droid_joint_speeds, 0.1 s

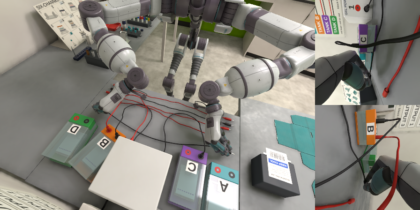R joints 126 39 -105 100 27 -102 48, 844 -299 50, 0 -82 -57, 100 -5 6, 0, tips 21 45 153, 24 71 155, 9 55 79. L joints 134 44 -115 107 25 -86 46, 848 320 48, 20 79 -57, -98 20 -6, 0, tips 20 -44 153, 24 -71 155, 9 -56 78. Torso joints 297. Base. Camera 1173 101 632, -60 -17 -78, -33 94 4

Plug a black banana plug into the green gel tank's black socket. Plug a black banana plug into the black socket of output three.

[0.11, 0.11, 0.04, 0.28, 0.07, -0.18, 0.00, 1.00, 0.010, 0.008, -0.009, 0.000, 0.000, 0.000, 0.000, 0.010, 0.002, 0.12, 0.11, 0.01, 0.28, 0.06, -0.17, -0.01, 1.00, 0.000, 0.000, 0.000, 0.000, 0.000, 0.000, 0.000, 0.000, 0.000, -0.014, 0.000, 0.000, 0.00]
